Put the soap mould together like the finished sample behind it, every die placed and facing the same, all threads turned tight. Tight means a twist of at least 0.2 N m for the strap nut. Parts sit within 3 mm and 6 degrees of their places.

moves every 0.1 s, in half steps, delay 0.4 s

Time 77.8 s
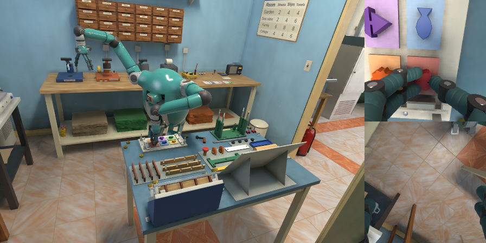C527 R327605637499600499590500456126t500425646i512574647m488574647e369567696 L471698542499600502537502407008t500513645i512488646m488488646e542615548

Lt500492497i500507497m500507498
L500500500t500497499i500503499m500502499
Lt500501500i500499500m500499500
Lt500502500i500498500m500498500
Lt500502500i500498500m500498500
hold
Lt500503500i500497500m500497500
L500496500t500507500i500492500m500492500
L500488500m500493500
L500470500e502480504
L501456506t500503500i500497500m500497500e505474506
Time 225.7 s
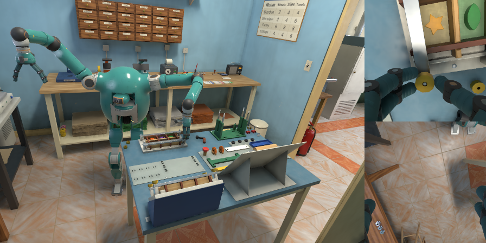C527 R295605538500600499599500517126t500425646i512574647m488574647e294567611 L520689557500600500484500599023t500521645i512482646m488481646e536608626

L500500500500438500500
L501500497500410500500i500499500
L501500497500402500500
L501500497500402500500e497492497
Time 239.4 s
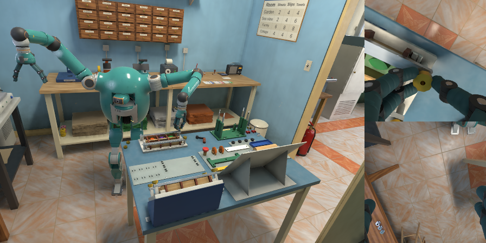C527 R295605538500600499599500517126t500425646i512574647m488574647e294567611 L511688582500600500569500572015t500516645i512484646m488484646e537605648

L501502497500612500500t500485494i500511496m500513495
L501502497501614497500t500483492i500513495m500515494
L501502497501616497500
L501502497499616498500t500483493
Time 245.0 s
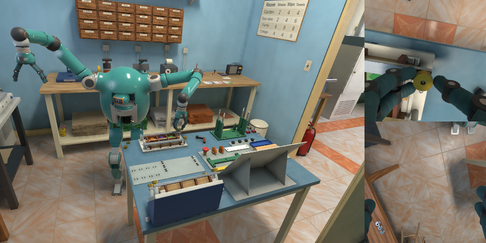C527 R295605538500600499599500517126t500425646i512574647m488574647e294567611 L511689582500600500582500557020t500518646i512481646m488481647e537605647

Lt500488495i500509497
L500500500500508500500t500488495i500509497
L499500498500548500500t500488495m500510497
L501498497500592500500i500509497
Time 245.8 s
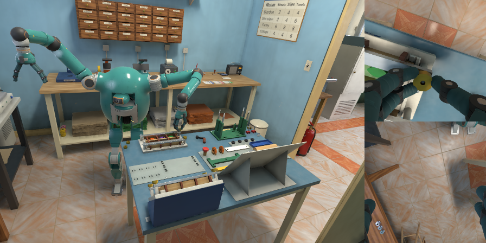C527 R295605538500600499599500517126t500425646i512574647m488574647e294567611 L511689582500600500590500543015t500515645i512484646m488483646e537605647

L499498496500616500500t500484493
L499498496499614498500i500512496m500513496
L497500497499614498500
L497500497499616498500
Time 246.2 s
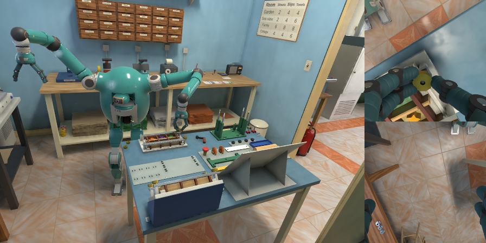C527 R295605538500600499599500517126t500425646i512574647m488574647e294567611 L512689581499600500591500458015t500515645i512484646m488483646e537605647

L497500499499616498500
L497500499499616498500
L497500499500616500500
L497500499500616500500
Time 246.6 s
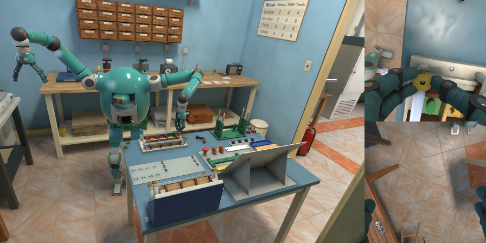C527 R295605538500600499599500517126t500425646i512574647m488574647e294567611 L511689581500600500527500404014t500515645i512483646m488483647e537605646

L498500501499616498500
L498500501499616498500
L498500501500614500500
L498500501500614500500
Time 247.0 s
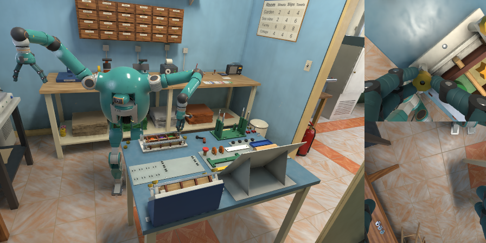C527 R295605538500600499599500517126t500425646i512574647m488574647e294567611 L510689581499600501443500418014t500515645i512484646m488483647e537605645

L499500503500616500500
L501500502500616500500
L501500502498616501500
L501498502498616501500
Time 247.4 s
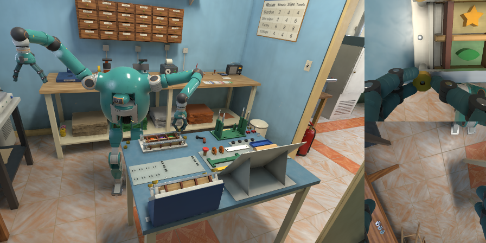C527 R295605538500600499599500517126t500425646i512574647m488574647e294567611 L510689581500600501402500480014t500515645i512484646m488483647e537605645

L503500501499616498500
L503500501499614498500t500488495i500509497m500510497
L502498499500614500500t500496499i500503499m500503499
L502500499500608500500t500501500i500499500m500499500
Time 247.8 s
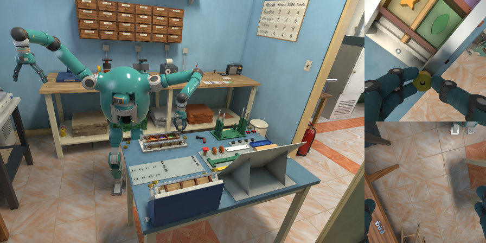C527 R295605538500600499599500517126t500425646i512574647m488574647e294567611 L510689582500600500430500571014t500515645i512484646m488483647e537604646

L502500499500568500500t500502500i500498500m500498500
L500500500500516500500t500502499i500496500m500496500
L498500501500456500500t500503500i500496500m500496500
L497500499500408500500t500502500
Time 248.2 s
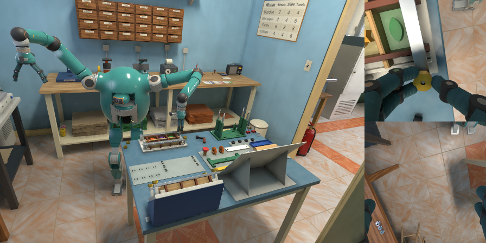C527 R295605538500600499599500517126t500425646i512574647m488574647e294567611 L511689582500600500497500600016t500516646i512484646m488483647e536604647

L497500499501388502500t500502500i500499500m500499500
L497500499501384502500
L497500499500384500500t500502500
L499500498500386500500
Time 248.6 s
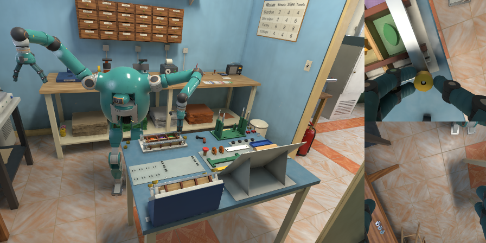C527 R295605538500600499599500517126t500425646i512574647m488574647e294567611 L510689582501600500482500598024t500520646i512480646m488479647e536604647

L499500496501386502500
L499500496501384502500i500499500
L501500497500384500500
L501500497500384500500
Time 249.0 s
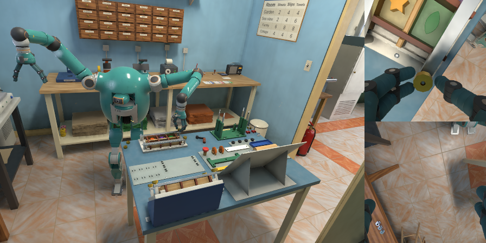C527 R295605538500600499599500517126t500425646i512574647m488574647e294567611 L510689582501600500413500549026t500522645i512479646m488479647e537604646

L501500497498384501500
L501500497499384503500
L504500499501386502500
L504500499500386500500
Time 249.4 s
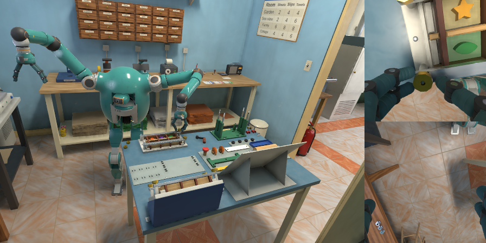C527 R295605538500600499599500517126t500425646i512574647m488574647e294567611 L510689581500600501407501464026t500522646i512479646m488479647e537605645

L502500499500384500500
L503500501501384502500
L504500501501386502500e503504503
L504500501500386500500
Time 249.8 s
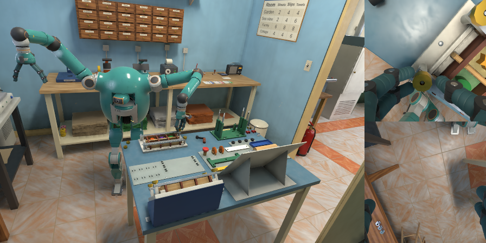C527 R295605538500600499599500517126t500425646i512574647m488574647e294567611 L511689581500600500457500410026t500522646i512478646m488479647e537604645

L503498501500372500500
L501500504500378500500
L499502504500384500500
L499500504501386502500
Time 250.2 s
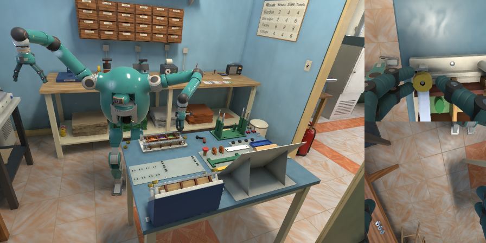C527 R295605538500600499599500517126t500425646i512574647m488574647e294567611 L511689581499600500537500407026t500522646i512478646m488479647e537604646

L501500504501386502500
L501500502500384500500t500496500i500504500m500505500
L499500503500384500500t500495500m500506500
L497500503498394501500t500495500i500504500
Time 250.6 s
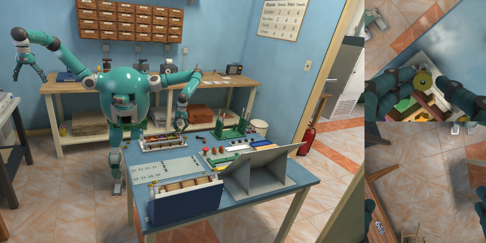C527 R295605538500600499599500517126t500425646i512574647m488574647e294567611 L512689581500600500597500474026t500522646i512478646m488479647e537604647

L499500503500434500500t500495500i500505500m500500499
L500500500501476502500t500497500
Lt500496498i500502499m500506498
Lt500490496i500506498m500511497
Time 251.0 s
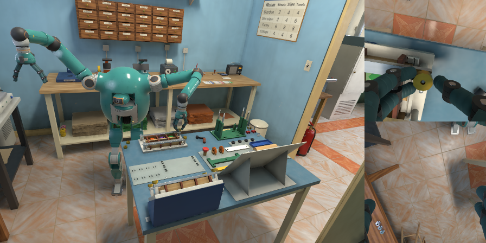C527 R295605538500600499599500517126t500425646i512574647m488574647e294567611 L511689582500600500582500557020t500518646i512481646m488482647e536604647

L500500500500508500500t500488495i500508497m500512497
L502500499499548498500i500509497m500510497
L501500497499592498500t500488495m500510497
L501500497500612500500i500509497
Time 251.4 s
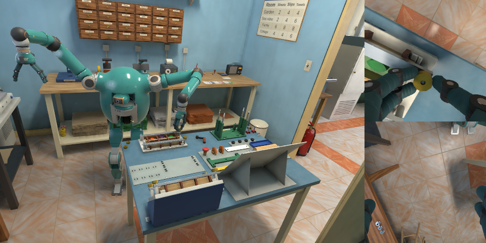C527 R295605538500600499599500517126t500425646i512574647m488574647e294567611 L511689582500600500569500572017t500517646i512483647m488482646e536604647

L501500497500614500500t500488495
L501500496499616498500t500487494i500510496m500511496
L501500496499616498500
L501500496499616498500t500486494i500511496m500512496
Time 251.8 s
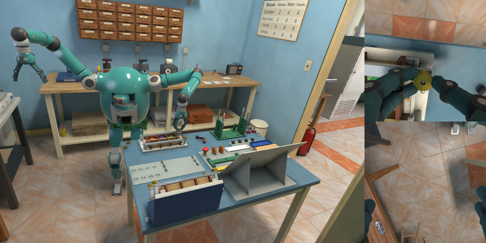C527 R295605538500600499599500517126t500425646i512574647m488574647e294567611 L512689582500600500597500523015t500516645i512484646m488484646e536604647

L499500496499616498500t500484493i500512495m500514495
L499500496499616498500
L499500496499614498500
L497500497500614500500i500512496
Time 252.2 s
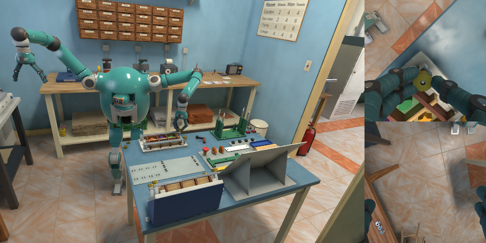C527 R295605538500600499599500517126t500425646i512574647m488574647e294567611 L512689581500600500586500449015t500515645i512484646m488484646e536604647

L497500499500616500500
L497500499499616498500
L497500499499616498500
L497500499499616498500
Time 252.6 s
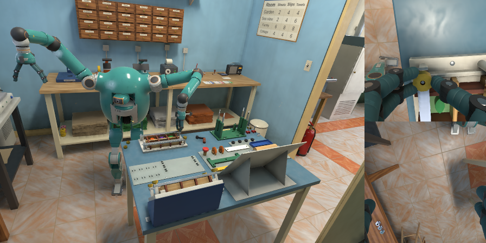C527 R295605538500600499599500517126t500425646i512574647m488574647e294567611 L511689581499600500505500400014t500515645i512484646m488484646e537605646

L498500501500616500500
L498500501500616500500
L498500501498614501500
L499500503498616501500
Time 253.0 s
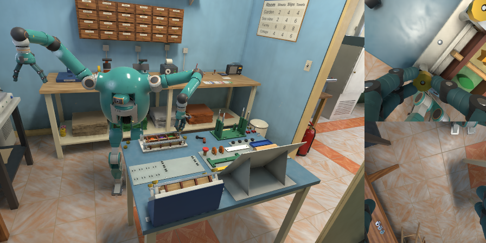C527 R295605538500600499599500517126t500425646i512574647m488574647e294567611 L510689581500600501426501432014t500515645i512484646m488484646e537605645

L499500503499616498500
L501500502499616498500
L501500502500616500500
L501500502500614500500
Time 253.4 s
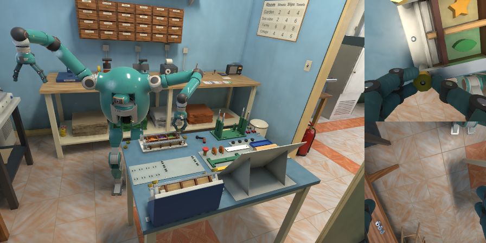C527 R295605538500600499599500517126t500425646i512574647m488574647e294567611 L510689581500600501400500502014t500515645i512484646m488484646e537605645

L503500501500614500500t500488495i500509497m500511496
L503500501500616500500t500496499i500503499m500504499
L502500499500608500500t500501500i500499500m500499500
L500500500500568500500t500502500i500498500m500498500
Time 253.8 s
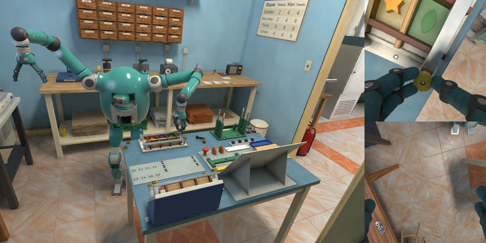C527 R295605538500600499599500517126t500425646i512574647m488574647e294567611 L510689582501600500438500578014t500515645i512484646m488484646e536604646

L500500500500516500500t500503500i500497500m500496500
L498500501500456500500i500496500m500497500
L497500499500410500500t500502500i500497500m500497500
L497500499500390500500t500502500m500499500
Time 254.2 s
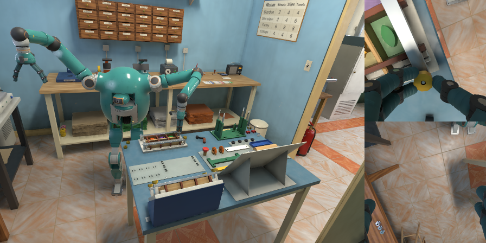C527 R295605538500600499599500517126t500425646i512574647m488574647e294567611 L511689582500600500516500599018t500518646i512483646m488482647e536603647

L497500499501386502500
L497500499501386502500t500502500
L499500496501386502500
L501500496500386500500
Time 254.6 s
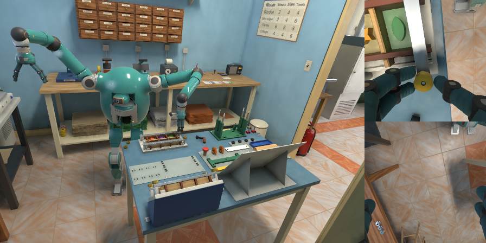C527 R295605538500600499599500517126t500425646i512574647m488574647e294567611 L510689582501600500472500596023t500520646i512480646m488479647e536603647

L501500497500386500500
L501500497500386500500
L501500497501386502500
L501500497501386502500i500499500
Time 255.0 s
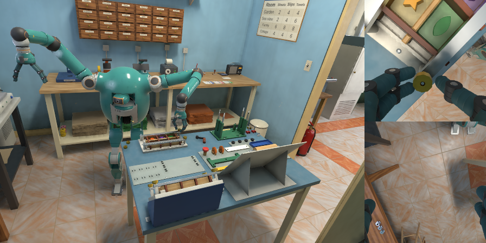C527 R295605538500600499599500517126t500425646i512574647m488574647e294567611 L510689581500600500409500541026t500522646i512479646m488479647e536604646

L501500497500386500500
L501500497500386500500
L504500499500388500500
L504500501500388500500
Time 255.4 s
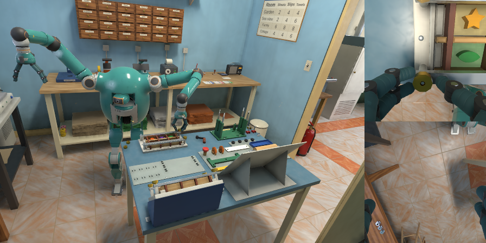C527 R295605538500600499599500517126t500425646i512574647m488574647e294567611 L510689581500600501415500447026t500522646i512479646m488479647e536604645

L503500501501386502500
L503500501499386503500e502504506
L503500501500386500500
L503498501500368500500
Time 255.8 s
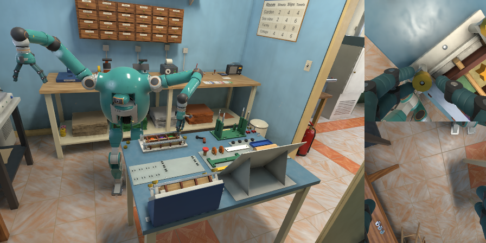C527 R295605538500600499599500517126t500425646i512574647m488574647e294567611 L511689581500600500474500404026t500522646i512478646m488479647e536604645

L503500503500374500500t500496500i500504500m500504500
L501500504500384500500t500495500m500505500
L499500503500394500500t500495500i500504500m500505500
L501500502501434502500t500495500i500505500m500500499
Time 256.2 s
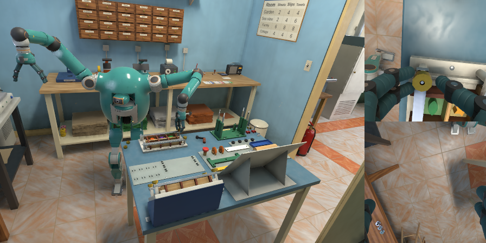C527 R295605538500600499599500517126t500425646i512574647m488574647e294567610 L512689581500600500564500424026t500522646i512478646m488479647e537605646

Lt500495500i500500501
L500500500500496500500t500496499i500502500m500504499
Lt500492496i500507497m500511497
Lt500489495i500510496m500513497
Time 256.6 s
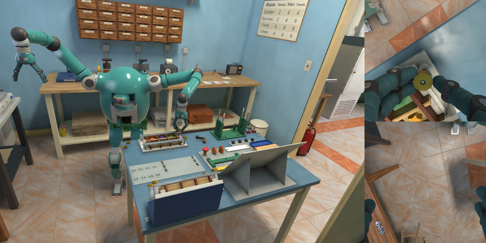C527 R295605538500600499599500517126t500425646i512574647m488574647e294567611 L512689581500600500598500482019t500518646i512482646m488482647e536604647

L500500500500508500500t500487494i500512495m500513496
L499500498500546500500t500480490i500516494m500517494
L501500497500586500500t500479489i500516493m500517493
L499498498499602498500t500478489i500517493m500518493
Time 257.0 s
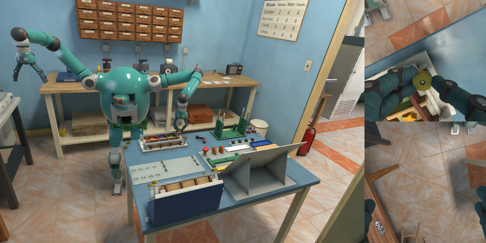C527 R295605538500600499599500517126t500425646i512574647m488574647e294567610 L512689581500600500599500487015t500516645i512483646m488483646e536604647

L499498496499606498500t500478489i500518493m500519493
L499498496500606500500t500477488m500519492
L499498498500606500500i500518492
L497500499499608498500t500476488i500519492m500520492
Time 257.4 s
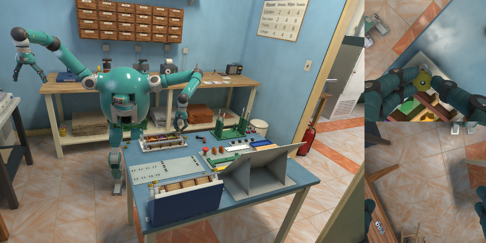C527 R295605538500600499599500517126t500425646i512574647m488574647e294567610 L512689581499600500584500446014t500515645i512484646m488484646e536604646

L497498499499608498500
L497498499498606501500t500474486i500520491m500522491
L497500499498606501500i500521491
L498498501499606498500t500473485i500522490m500523490
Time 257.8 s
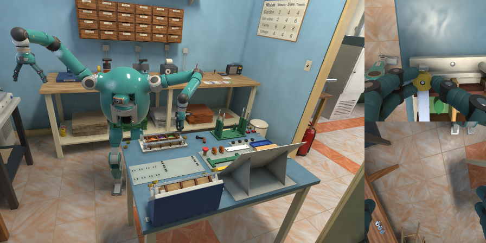C527 R295605538500600499599500517126t500425646i512574647m488574647e294567610 L511689581499600500519501402014t500515645i512484646m488484646e537605646

L498498501499608498500
L498498501500608500500
L498498501500606500500
L498498501498606501500
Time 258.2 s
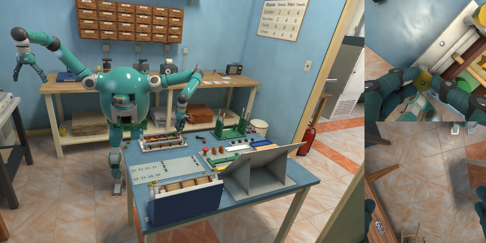C527 R295605538500600499599500517126t500425646i512574647m488574647e294567611 L510689581500600501434500424013t500515645i512484646m488484646e537605645

L500498500498608501500
L500498500499608498500
L500498500499606498500
L500498500500606500500
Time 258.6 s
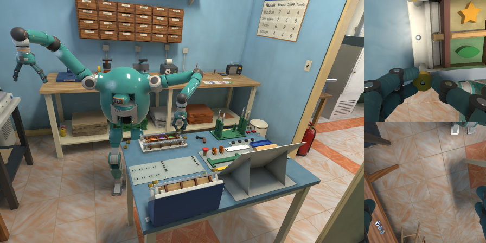C527 R295605538500600499599500517126t500425646i512574647m488574647e294567610 L510689581500600501400500495013t500514645i512484646m488484646e537605645

L500498500500600500500
L499498498498564501500
hold
L497498497501506502500
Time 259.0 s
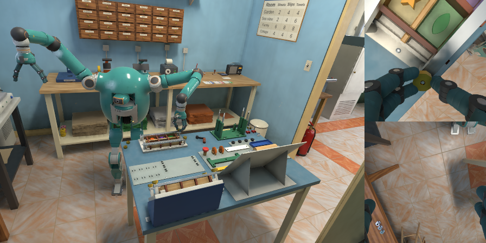C527 R295605538500600499599500517126t500425646i512574647m488574647e294567610 L510689582501600501427500569013t500515645i512484646m488485646e536604646

hold
hold
L497498497498502501500t500478489i500519492m500516493
Lt500492497i500507498m500505498
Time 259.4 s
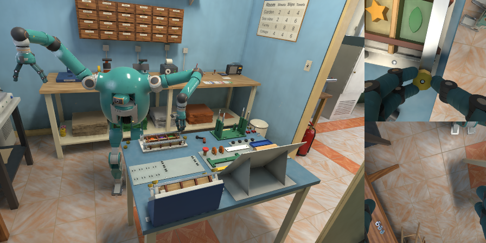C527 R295605538500600499599500517126t500425646i512574647m488574647e294567610 L511689582501600501449500586014t500515645i512483646m488486646e536604646

Lt500501500i500499500m500499500
Lt500502500i500498500m500498500
Lt500503500i500497500m500497500
L495500497t500503500i500496500m500496500
